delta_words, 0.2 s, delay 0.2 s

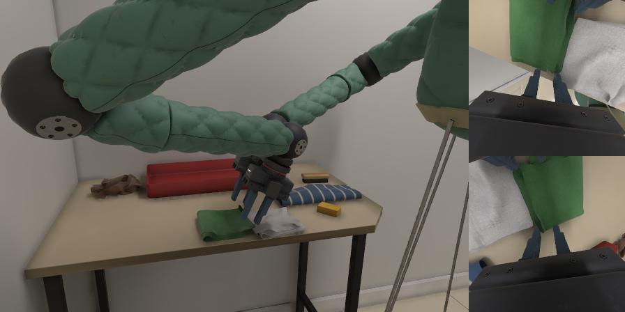R 16 366 844, -41 91 -10, -89 -42 -19, 26. L 41 368 734, -41 91 -8, 89 42 19, 27. Base. Camera 417, 0 28 96, 100 0 0

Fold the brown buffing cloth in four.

R left 3 up 34 away 16 cw 5 tipright 6 open 6 L left 26 up 34 near 13 tipaway 2 ccw 2 tipright 8 open 4 B500500500
